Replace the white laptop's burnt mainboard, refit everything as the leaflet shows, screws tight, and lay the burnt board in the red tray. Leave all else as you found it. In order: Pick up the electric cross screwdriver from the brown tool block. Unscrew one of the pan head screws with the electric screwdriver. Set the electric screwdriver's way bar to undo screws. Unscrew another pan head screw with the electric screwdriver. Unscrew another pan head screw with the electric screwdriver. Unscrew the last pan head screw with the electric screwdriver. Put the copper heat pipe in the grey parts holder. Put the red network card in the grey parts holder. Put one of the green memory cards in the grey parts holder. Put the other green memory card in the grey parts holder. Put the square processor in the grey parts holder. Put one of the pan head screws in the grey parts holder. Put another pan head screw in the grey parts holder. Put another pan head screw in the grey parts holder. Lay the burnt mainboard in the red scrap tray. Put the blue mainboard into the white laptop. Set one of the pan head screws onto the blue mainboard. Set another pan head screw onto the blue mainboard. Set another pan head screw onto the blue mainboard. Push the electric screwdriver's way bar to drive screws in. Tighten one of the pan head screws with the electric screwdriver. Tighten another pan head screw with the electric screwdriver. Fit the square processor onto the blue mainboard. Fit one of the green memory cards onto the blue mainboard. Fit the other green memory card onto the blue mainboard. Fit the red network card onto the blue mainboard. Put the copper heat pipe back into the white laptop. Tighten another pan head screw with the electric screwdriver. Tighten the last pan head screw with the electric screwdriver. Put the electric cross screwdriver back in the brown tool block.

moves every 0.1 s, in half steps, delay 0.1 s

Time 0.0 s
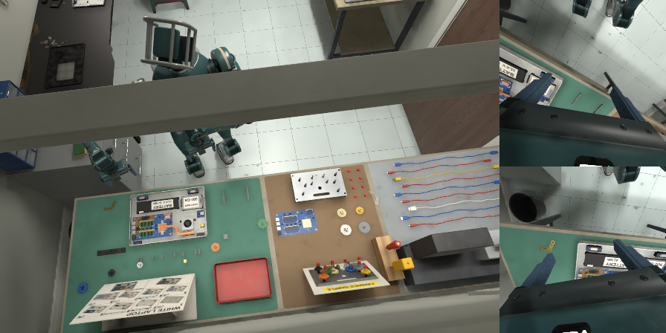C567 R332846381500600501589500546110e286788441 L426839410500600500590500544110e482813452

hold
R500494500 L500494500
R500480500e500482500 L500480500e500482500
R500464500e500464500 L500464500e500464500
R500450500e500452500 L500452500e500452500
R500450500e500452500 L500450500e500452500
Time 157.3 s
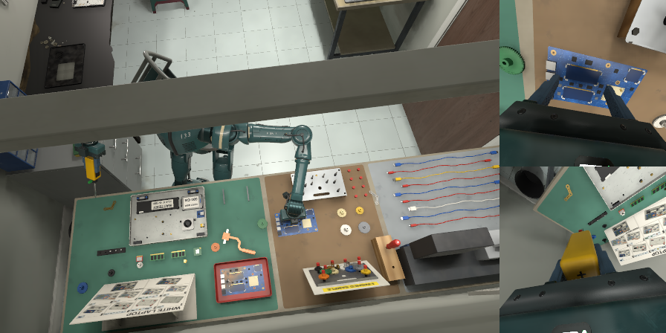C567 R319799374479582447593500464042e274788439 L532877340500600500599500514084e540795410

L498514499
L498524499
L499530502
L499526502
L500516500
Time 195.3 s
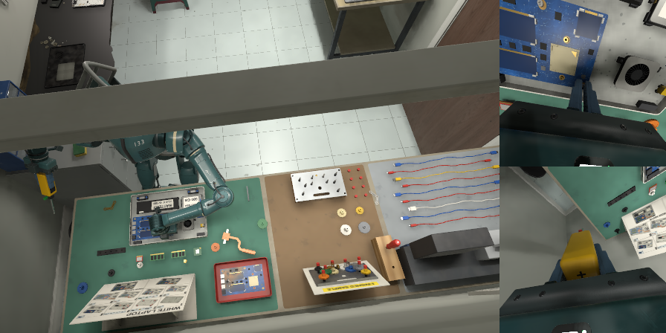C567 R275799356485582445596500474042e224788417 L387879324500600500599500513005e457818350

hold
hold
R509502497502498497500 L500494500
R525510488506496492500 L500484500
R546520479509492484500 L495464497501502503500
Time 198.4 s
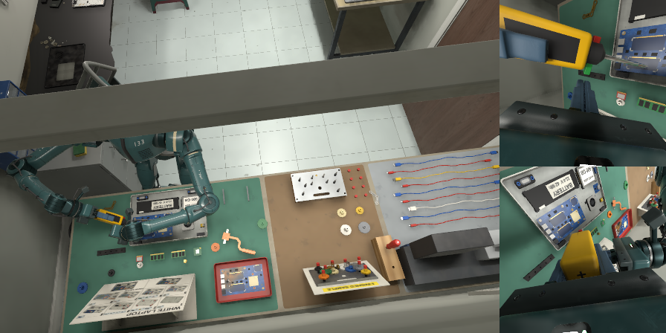C567 R337824327564577492576436490042e243801374 L342836314436577508576564490001e441816341

L502500511
L502500511
L501500513
L501500513
L501500513
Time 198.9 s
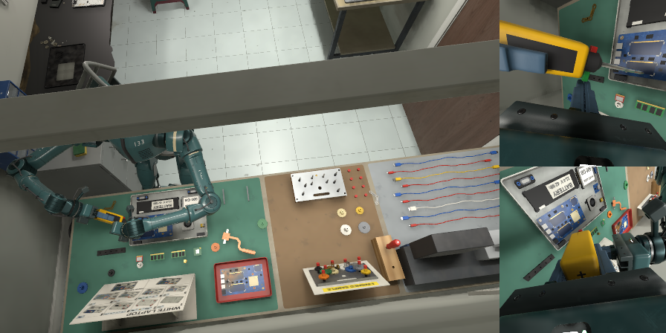C567 R337824326564577492576436490042e243801374 L342836317436577508576564490001e443816342

L503500514
L503498514
R498498499 L503498514
L500500507500500500500
L499500497
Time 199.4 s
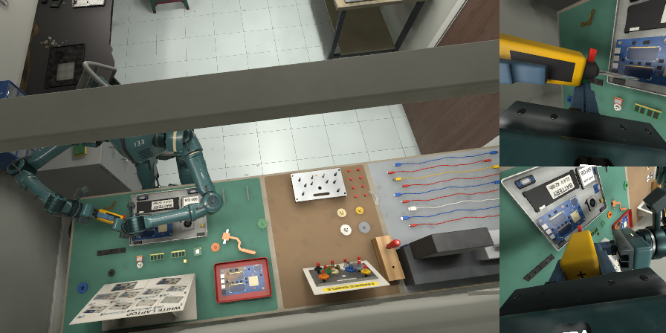C567 R336824327564577492576436490042e243801374 L343836320436577508576564490001e444816342

L498500492
L499500487
L499500487
L498500489
L498500489
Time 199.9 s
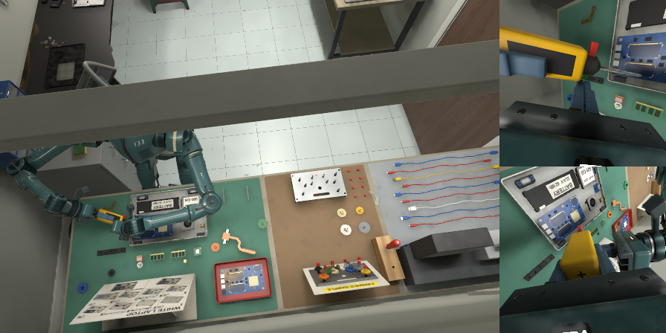C567 R336824327564577492576436490042e243801374 L342836318436577508576564490001e444816342

L498500489
L498500489
L498498492
hold
hold
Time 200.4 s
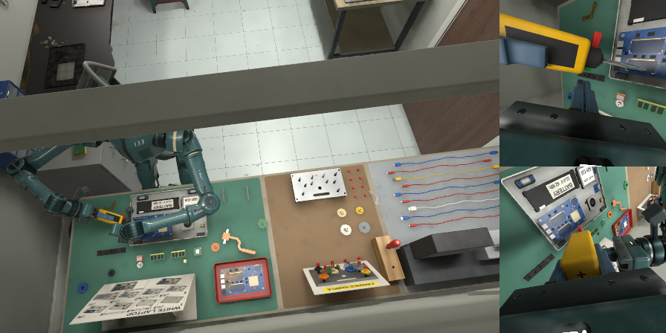C567 R336824327564577492576436490042e243801374 L342836315436577508576564490001e442816341

hold
L509490487
L521476473
L543456469
R503498499 L565448477501498496521
R516502499501498506500 L585470493501496488500
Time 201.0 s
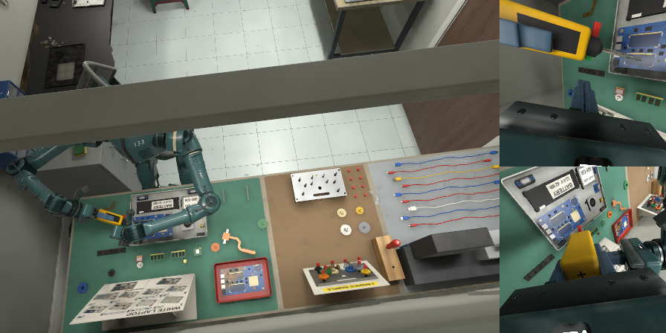C567 R336824327564577492576436490042e243801374 L346831311436577508576564490001e443813341

R533506498501496513500 L598504509501494481500
R558510496501494523500 L608528519500492476500
R577514495501494530500e588456432 L612536524500492476500
R587516494501494534500e606448430 L616538526501492474500e572486550
R588516492499492536500 L616540526501490474500
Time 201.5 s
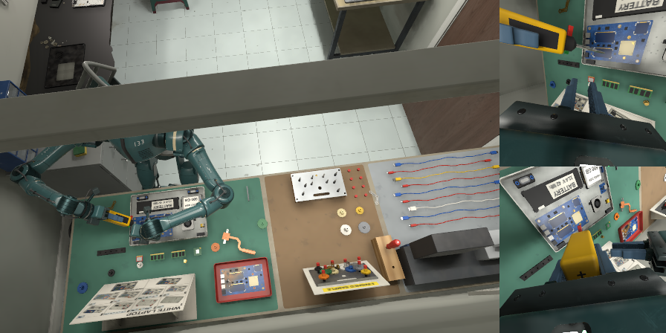C567 R347826326552585495585448493042e255796364 L371832313449586505586551495022e459810349

R587514494501492534500 L613536527499490473500
R587514494501492534500 L613538527499492473500
R585514493499492533500 L614538525501492474500
R586514491499492533500 L614538525502492472500
R582516491499492533500 L613536527501492474500
